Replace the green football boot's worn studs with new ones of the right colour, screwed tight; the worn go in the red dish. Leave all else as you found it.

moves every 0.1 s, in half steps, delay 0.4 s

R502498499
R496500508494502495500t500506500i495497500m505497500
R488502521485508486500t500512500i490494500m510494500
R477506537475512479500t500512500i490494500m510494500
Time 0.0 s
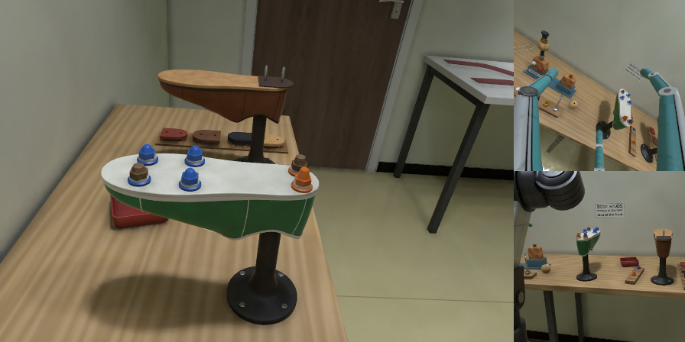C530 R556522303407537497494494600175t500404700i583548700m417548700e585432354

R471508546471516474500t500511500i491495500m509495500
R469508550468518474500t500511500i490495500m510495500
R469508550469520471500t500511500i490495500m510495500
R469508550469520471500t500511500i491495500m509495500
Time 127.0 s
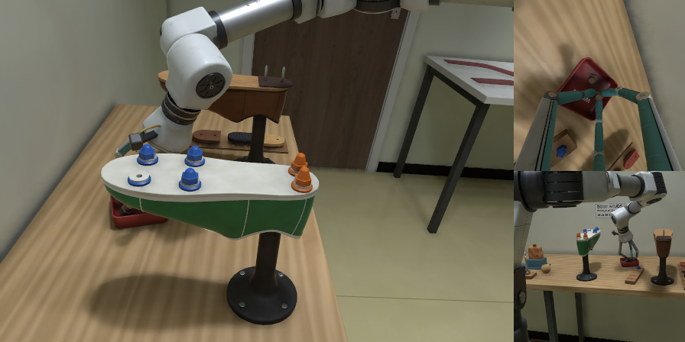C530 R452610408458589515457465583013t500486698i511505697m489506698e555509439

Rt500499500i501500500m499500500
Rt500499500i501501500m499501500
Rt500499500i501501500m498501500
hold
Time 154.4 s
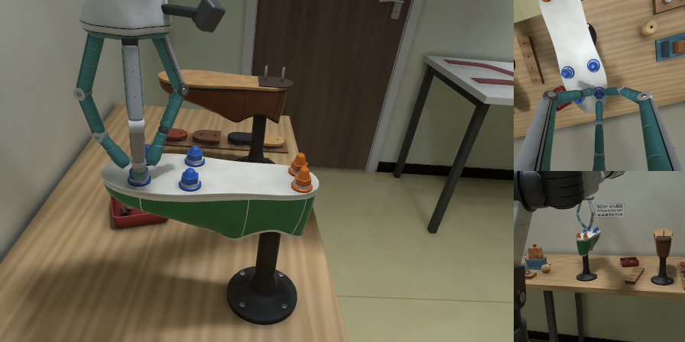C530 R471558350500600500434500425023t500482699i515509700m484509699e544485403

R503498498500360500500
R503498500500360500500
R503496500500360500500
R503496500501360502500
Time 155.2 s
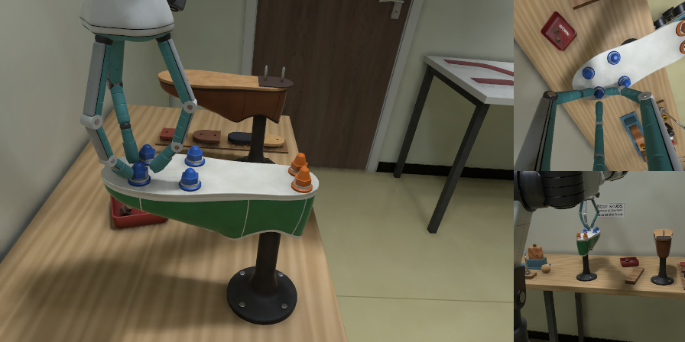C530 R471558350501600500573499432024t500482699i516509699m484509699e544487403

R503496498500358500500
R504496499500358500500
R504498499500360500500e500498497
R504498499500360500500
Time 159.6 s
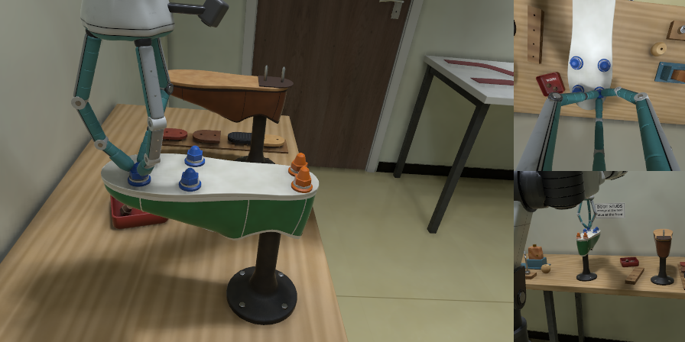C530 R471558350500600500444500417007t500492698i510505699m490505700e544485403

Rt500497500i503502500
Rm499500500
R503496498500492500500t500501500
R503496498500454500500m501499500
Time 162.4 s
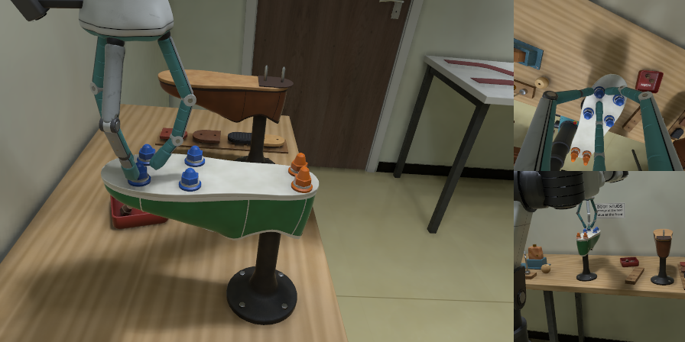C530 R471558350500600500489500599025t500481700i516510699m484509699e544488404

R504496499500362500500t500504500i498499500m502499500
R504496499500362500500t500506500i493496500m504498500
R503498498500370500500t500506500i496497500m504498500
R503498498501408502500t500506500i496497500m504498500
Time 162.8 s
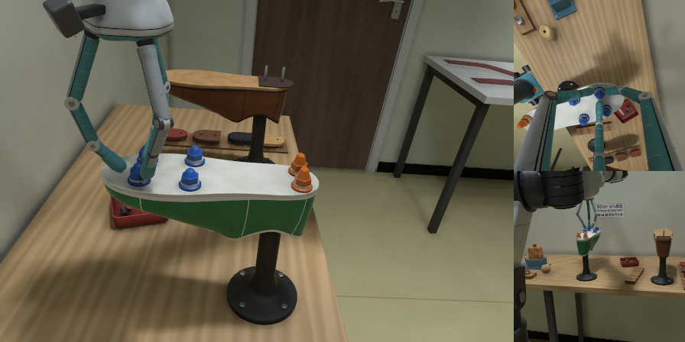C530 R471558350500600500426500568025t500481700i516510699m484509699e543489404

R503498498501452502500i496498500m504497500
Rt500501500i499500500m501499500
R502496499500504500500t500506497i493496497m507496497
R502498499500546500500t500507497i492496497m508495497
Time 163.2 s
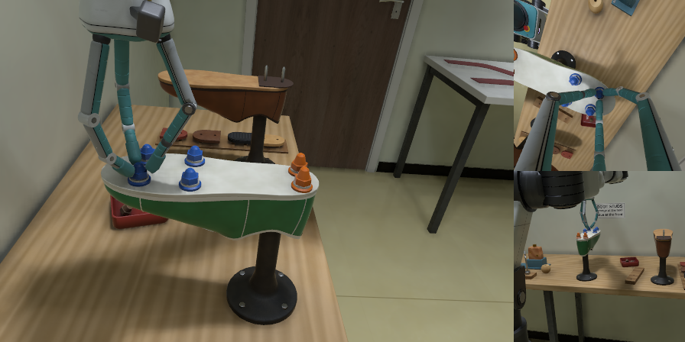C530 R471558350500600500400500493015t500487700i512507699m487507699e543490404

R503498498500590500500t500508497i492495497m508495497
R503498498500624500500
R503498498500636500500i493497498
R503498498500638500500t500506498
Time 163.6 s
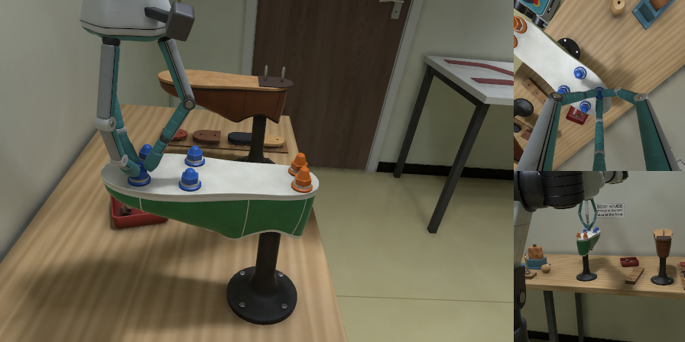C530 R471558350500600500403500474007t500490699i508505699m491505699e543490404

R503498498500638500500m507494497
R502498499500638500500e502496496
R503498500500638500500
R504498499500638500500
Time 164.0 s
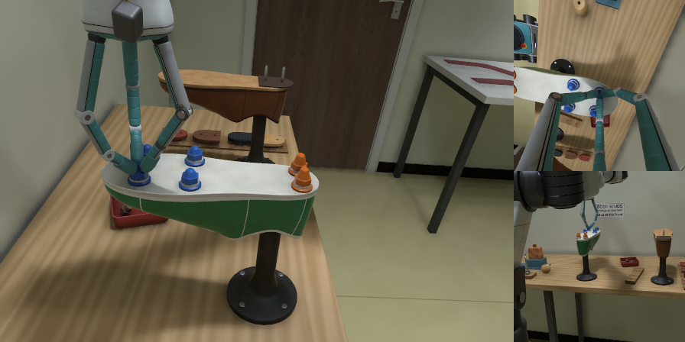C530 R471558350500600500410500543006t500491699i508504699m491506699e543490403

R504498499500638500500i492497497m506494497
R503498498500638500500i491498497m505494498
R503500498501638502500m504494498
R503500498501640502500
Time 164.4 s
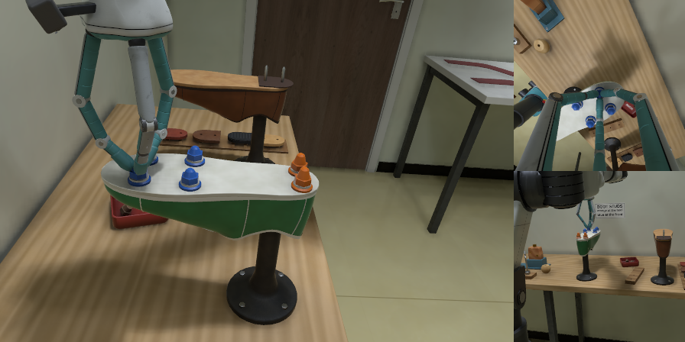C530 R471558350500600500470500595006t500492699i509504699m492506699e543488403

R504498499500640500500
R504498499500638500500i490499497m504493498
R504500499500638500500
R505500496500638500500
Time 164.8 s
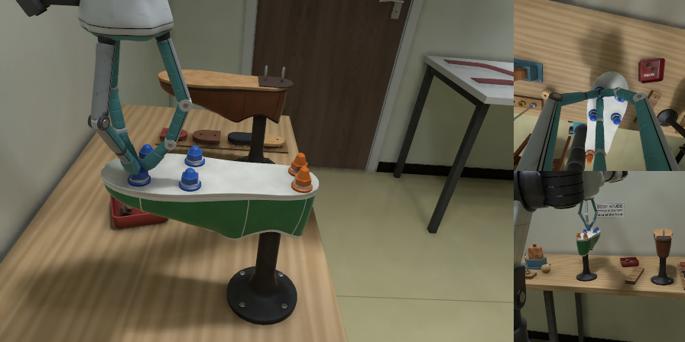C530 R471558350500600500550500587006t500492699i509504699m492506699e544488403

R505498496500638500500i491499497
R505498496500638500500m505495498e501492494
R505498496500638500500
R505498496500638500500
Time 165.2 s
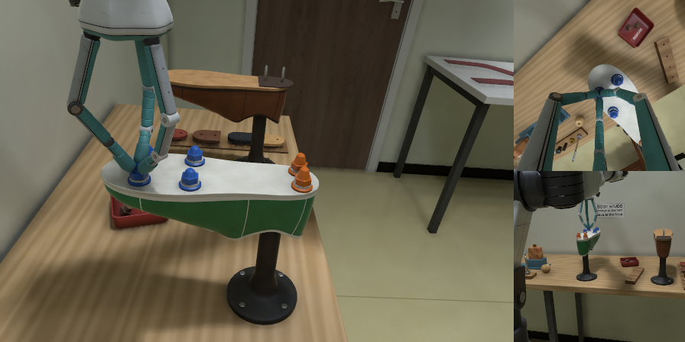C530 R471558350500600500598500522005t500491699i508504699m492505699e544488404

R503500498500638500500
R502500496500638500500
R502500496500632500500t500504499i494499498m504496498
R502500496500598500500t500501500i498500500m501499500
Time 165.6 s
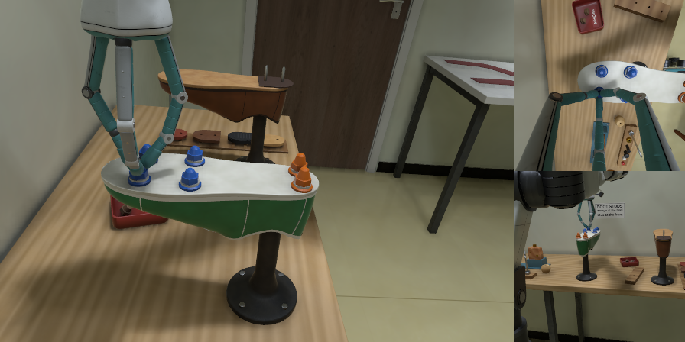C530 R471558350500600500582500443005t500491699i508504699m492505699e544486403

R503500498500556500500t500499500i500501500m499500500
R503498498500522500500t500499500i500502500m498500500
Rt500499500i501502500m497500500
Rt500498500i502502500m497501500
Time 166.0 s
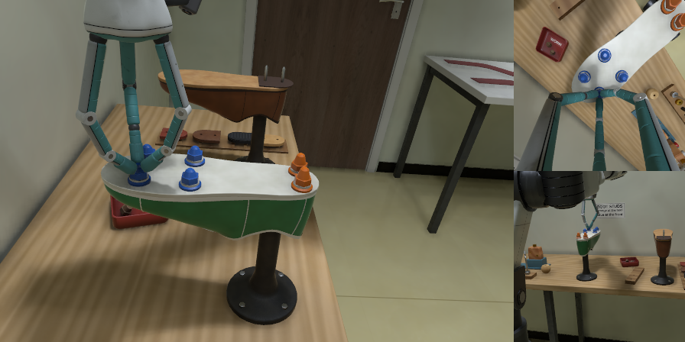C530 R471558350500600500525500403006t500491699i508503698m492505699e544486403

Rt500494500i505504500m495503500
R503498498t500492500i505504500m495503500
Rt500495500i504503501
R503498498500494500500i502502501m498501501
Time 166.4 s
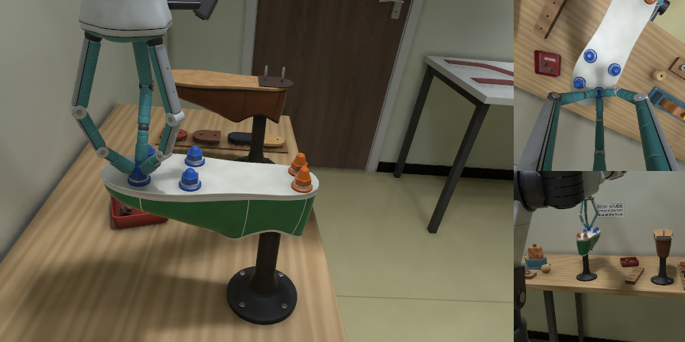C530 R471558350500600500500500400010t500489699i510505699m490506699e544486403

R503498498500464500500
R504498499500430500500i501500500
R503498500500406500500
R503498500500402500500t500499500i502501500m499501500
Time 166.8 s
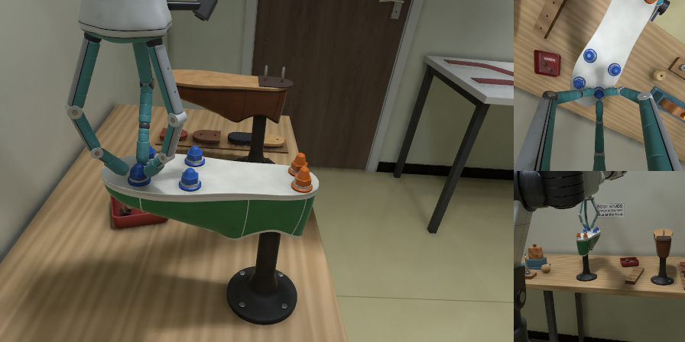C530 R471558350500600500501500400023t500481699i515509699m485509699e544486403

R502500499500430500500
R503504498
R503508498
R504508499
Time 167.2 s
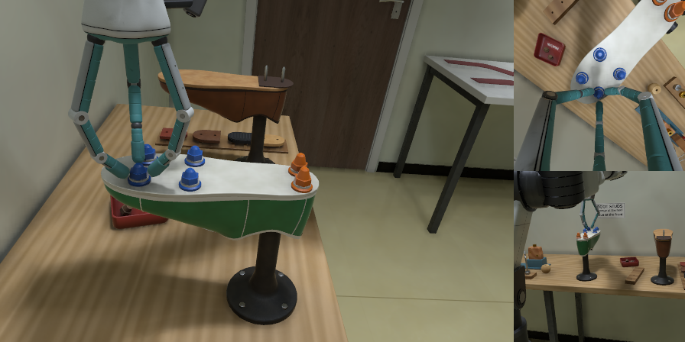C530 R471558350500600500540500408024t500481699i516509700m484509700e544486403

hold
hold
R503498498
Rt500502500i497498500m503498500
